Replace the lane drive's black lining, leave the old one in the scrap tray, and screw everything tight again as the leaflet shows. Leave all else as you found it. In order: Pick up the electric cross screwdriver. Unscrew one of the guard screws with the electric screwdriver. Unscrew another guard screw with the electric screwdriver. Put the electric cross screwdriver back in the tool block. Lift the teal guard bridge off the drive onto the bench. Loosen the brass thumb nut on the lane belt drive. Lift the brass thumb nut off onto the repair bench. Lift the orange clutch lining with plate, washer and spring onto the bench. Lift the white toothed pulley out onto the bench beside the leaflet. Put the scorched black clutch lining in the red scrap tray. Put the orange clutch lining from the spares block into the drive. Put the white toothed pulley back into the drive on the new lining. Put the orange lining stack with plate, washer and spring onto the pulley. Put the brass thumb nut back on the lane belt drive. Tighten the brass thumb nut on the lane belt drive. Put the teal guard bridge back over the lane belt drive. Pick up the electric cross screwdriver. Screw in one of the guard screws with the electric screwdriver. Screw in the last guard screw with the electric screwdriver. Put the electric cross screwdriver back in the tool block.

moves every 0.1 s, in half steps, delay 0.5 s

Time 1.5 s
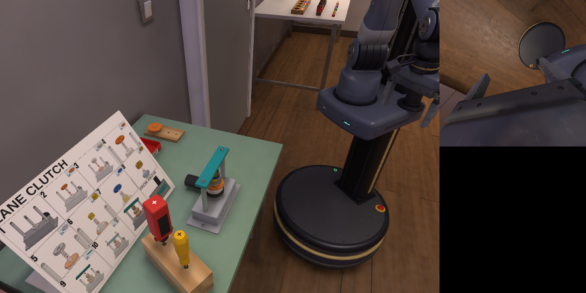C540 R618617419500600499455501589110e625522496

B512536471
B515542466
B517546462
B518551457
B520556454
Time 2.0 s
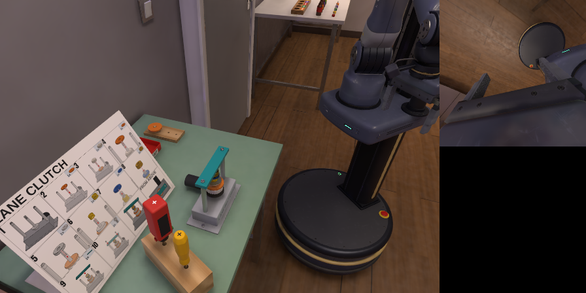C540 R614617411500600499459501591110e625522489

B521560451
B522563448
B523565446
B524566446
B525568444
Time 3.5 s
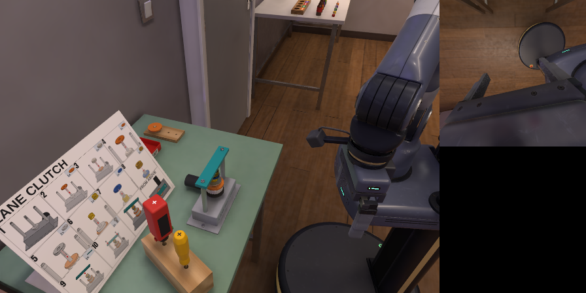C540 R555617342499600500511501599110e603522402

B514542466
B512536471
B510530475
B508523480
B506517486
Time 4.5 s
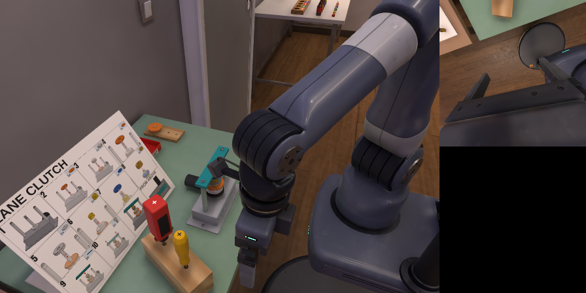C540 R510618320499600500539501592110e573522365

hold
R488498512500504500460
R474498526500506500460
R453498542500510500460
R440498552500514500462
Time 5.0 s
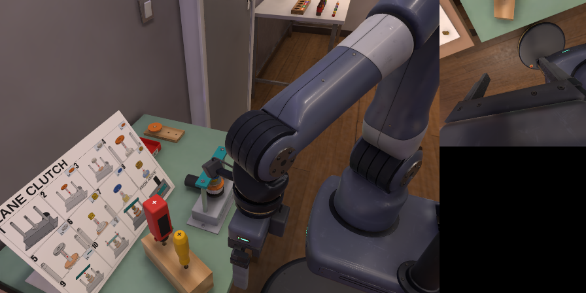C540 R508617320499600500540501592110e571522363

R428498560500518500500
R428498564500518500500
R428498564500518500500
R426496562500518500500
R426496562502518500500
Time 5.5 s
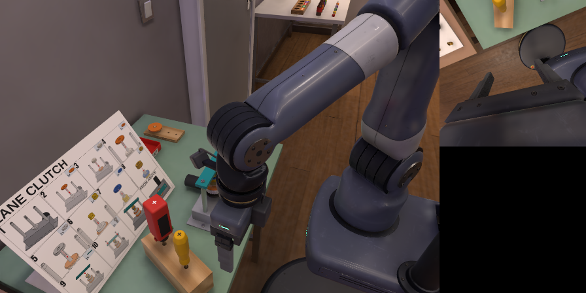C540 R502617324499600500544501590091e569523363

R426498564502518500500
R428498562500516500500
R433498559500516500500
R449498545502512500500
R465498531502508502500
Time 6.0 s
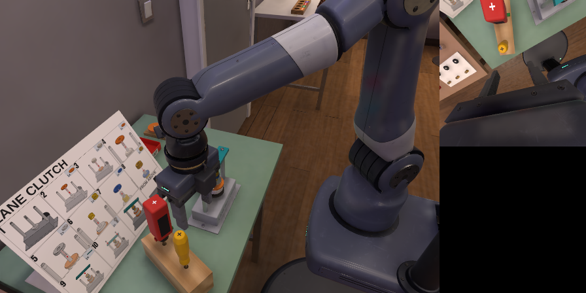C540 R480617342500600499560500580062e557525363

R483498516
R497498506500502502500
hold
hold
R502498500
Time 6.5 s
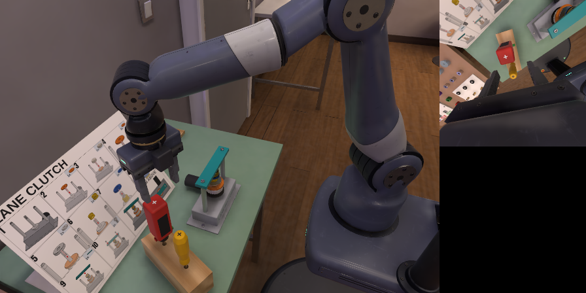C540 R463616357501600500570499571062e543531366

hold
hold
hold
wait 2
R504498503
hold
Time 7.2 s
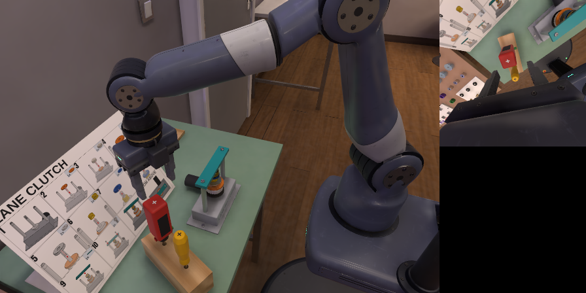C540 R461616358500600500571500570062e541532367

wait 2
R496514499500502500500
R488534498
R486560498500504500500
R488580498500506500500
R494590499
R502588500500502500500
R504570503
R504548503
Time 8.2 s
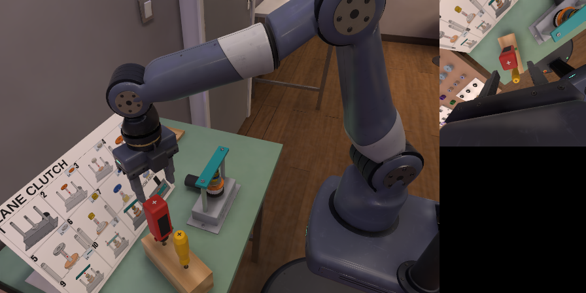C540 R460620358500600500572500569062e539533366

R502524500
R502508500
hold
R502500502500500500460
R502500502500500500460
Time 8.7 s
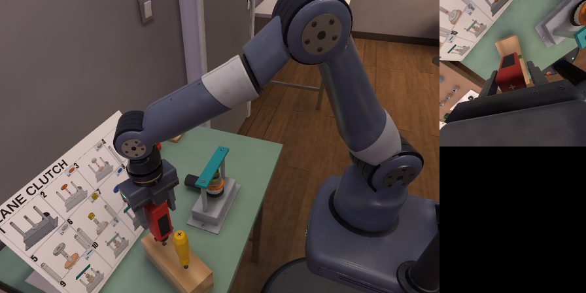C540 R458642357501600500574499567062e530539365

R502498500500500500460
R502498500500500500460
R504498503500500500490
R504498503500500500490
R504498503500500500490
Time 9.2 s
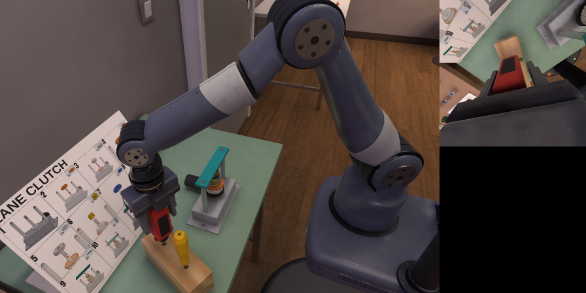C540 R458645357501600500574500567058e528540365

hold
hold
hold
hold
R504484501
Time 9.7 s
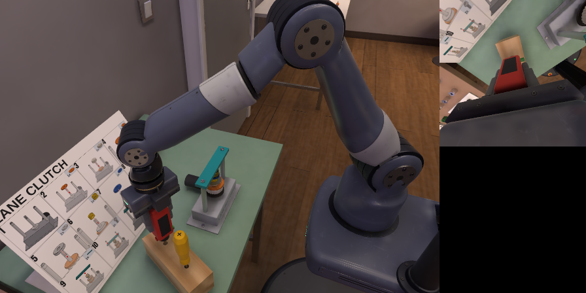C540 R458646357500600500574500567042e528540365

R502466500
R502440500
R502420502
R503404505500494500500
R507402507500486500500
R517402521500480500500
R527412534500476500500
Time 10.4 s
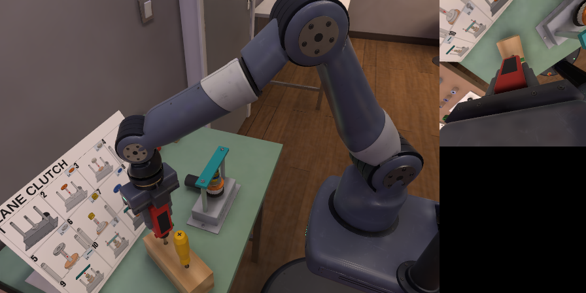C540 R458643357500600500574500567042e530539365

R541422551500474500500
R550436560500474500500
R555450567498476500500
R558456571500476500500
R558464571500476500500
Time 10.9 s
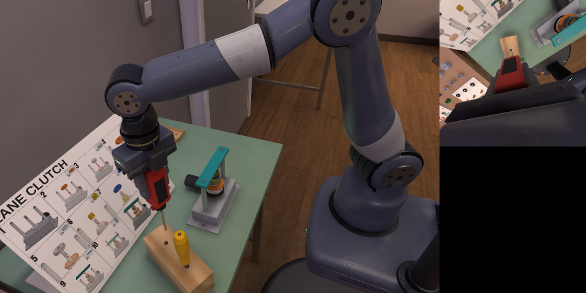C540 R460617360500600500566500575042e539533367

R553470563500478498500
R541482549500484498500
R527492534500488500500
R513498518
hold
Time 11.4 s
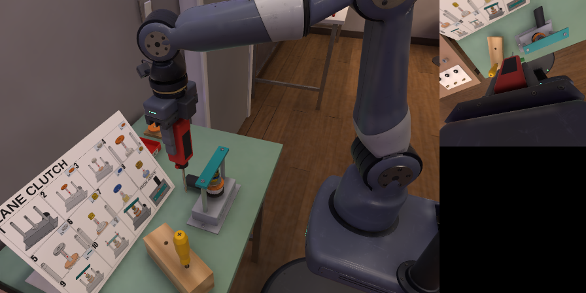C540 R474602377500600500546500589042e555526372

hold
hold
hold
hold
hold
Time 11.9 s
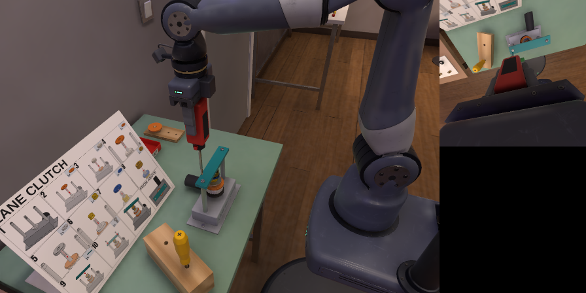C540 R482599387500600500536500593042e563523374

R504506501
R504516501500502500500
R502520500500504500500
R502518500500504500500
R502520500
R504520501
R504514501
R502512500
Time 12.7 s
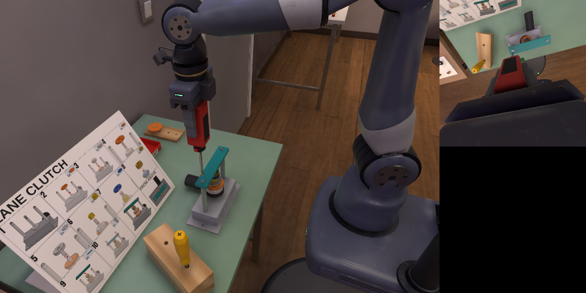C540 R482601386500600500537500593042e563524374

hold
hold
hold
hold
hold
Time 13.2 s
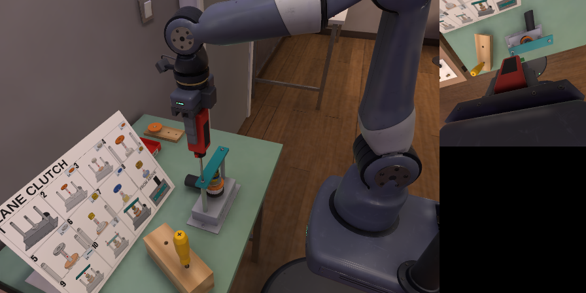C540 R482605386500600500538500592042e562524374

hold
hold
R502512500
hold
hold
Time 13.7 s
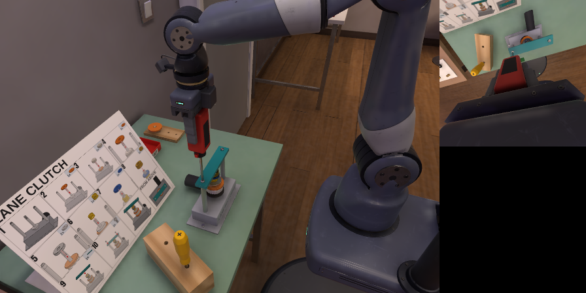C540 R482605386500600500538500592042e562524374

hold
hold
hold
R502514502
hold
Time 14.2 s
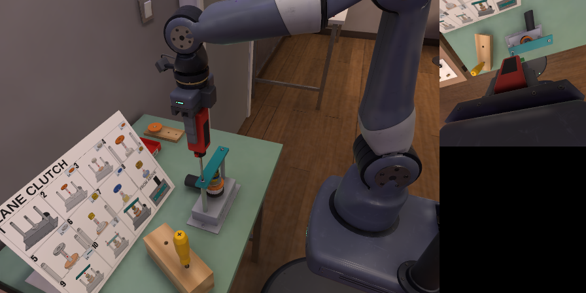C540 R482605386500600500538500592042e562524374

hold
hold
hold
R502516500
hold
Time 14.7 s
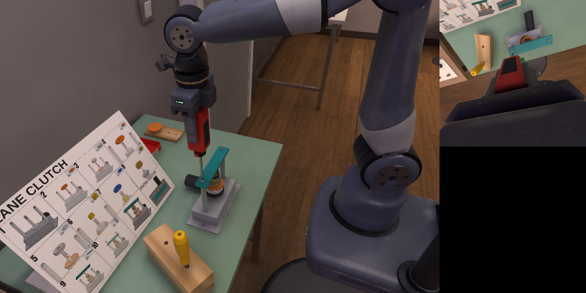C540 R482604386500600500538500592042e562524374

hold
R502514500
hold
hold
hold
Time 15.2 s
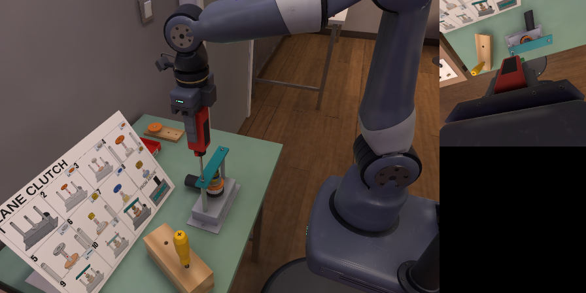C540 R482604387500600500538500592042e562524374

hold
hold
hold
R502494500
R502474502
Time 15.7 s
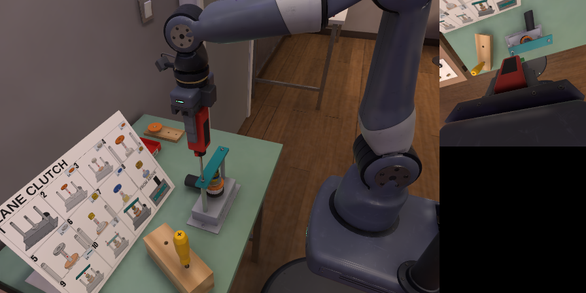C540 R482604386500600500538500592042e563524374

R503444509
R508428517
R515448535
R523482552
R530508571
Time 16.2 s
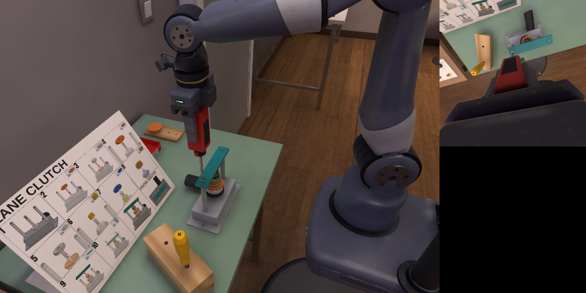C540 R482604386500600500538500592042e563524374

R536524584
R539530589
R538530585
R530524567
R520516545
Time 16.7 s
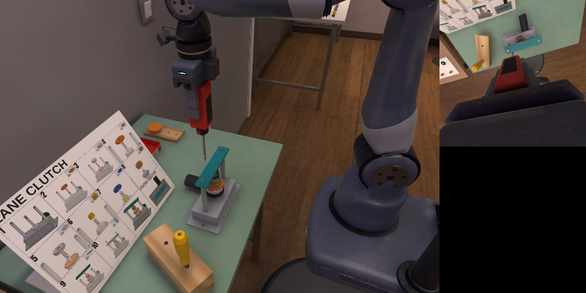C540 R485593393500600500538500592042e566523375

R509508524
R505506509
hold
R502500498
hold
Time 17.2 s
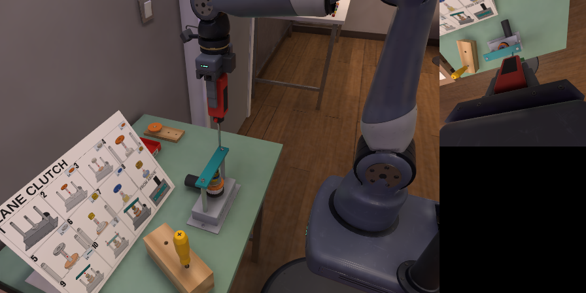C540 R494600415500600499538500592042e568523379

R500500500
hold
hold
hold
R502504500
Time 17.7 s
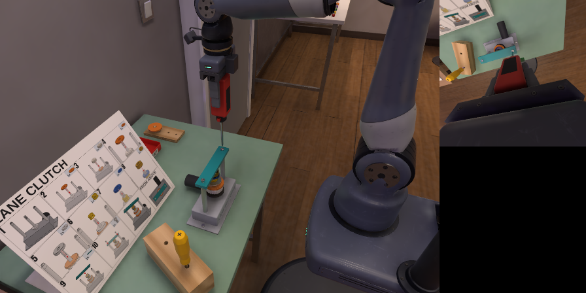C540 R495602418501600500538500592042e567523380

R502512502
R502520502
R504520501
R502514500
hold
hold
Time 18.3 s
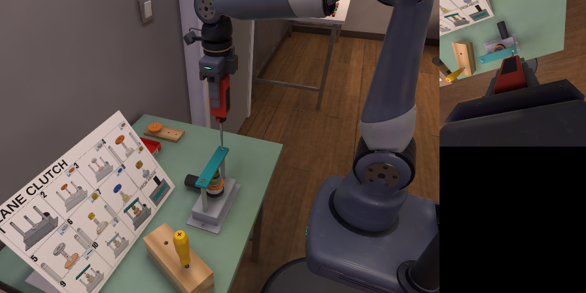C540 R495603418500600500538500592042e567523380

R502512500500500500500
hold
hold
hold
hold
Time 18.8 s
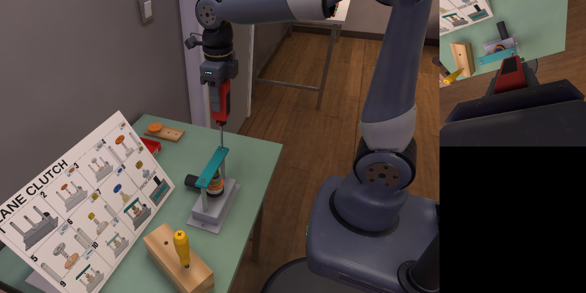C540 R495605418500600500538500592042e566523380

hold
R502512500
hold
hold
hold
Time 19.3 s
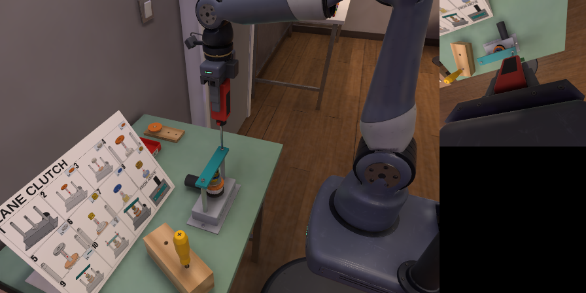C540 R495605418500600500538500592042e566523380

hold
hold
hold
R500514500
hold
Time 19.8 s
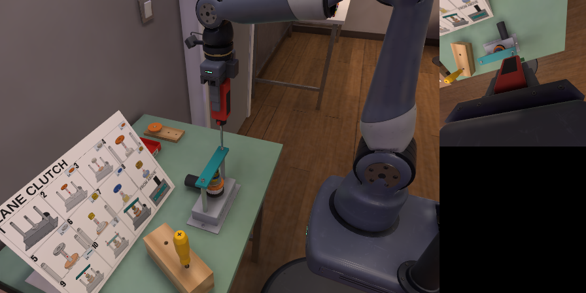C540 R495605418500600500538500592042e567523380

hold
R502514500
hold
hold
hold
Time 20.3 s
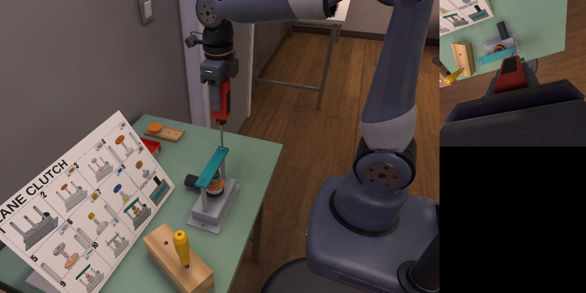C540 R495604418500600500538500592042e567523380

hold
hold
R500514500
hold
hold
